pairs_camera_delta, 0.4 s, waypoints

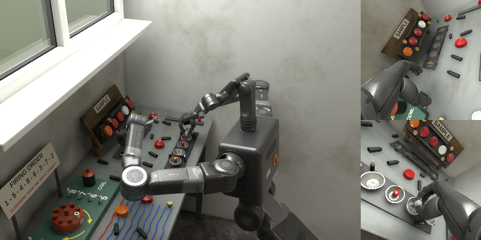R 33 64 1985, -6 86 51, -96 -18 19, 9, tips 15 34 124, 24 59 125, 5 56 125, -10 43 56, -22 42 51. L -223 129 1698, -2 86 51, 53 44 -73, 74, tips 15 -2 124, 24 -91 125, 6 -91 125, -10 -40 66, -21 -39 60. Base. Camera 1132, 2 -86 -51

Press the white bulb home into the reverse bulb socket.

R: position x=+0 y=+7 z=+4 rotation rx=+0.0 ry=-6.0 rz=-2.2 grip=-9 thumb thumb_x=+2 thumb_y=+21 thumb_z=-8 index index_x=-2 index_y=-13 index_z=-4 middle middle_x=+0 middle_y=-10 middle_z=-5 ring ring_x=+0 ring_y=+0 ring_z=+0 little little_x=+1 little_y=-1 little_z=+1 | L: position x=+0 y=+0 z=+0 grip=+1 thumb thumb_x=-1 thumb_y=+0 thumb_z=+0 index index_x=+0 index_y=+0 index_z=+0 middle middle_x=+0 middle_y=+0 middle_z=+0 ring ring_x=+0 ring_y=+0 ring_z=+0 little little_x=+0 little_y=+0 little_z=+0 | base forward=-1 left=+1 turn_left=+0.0
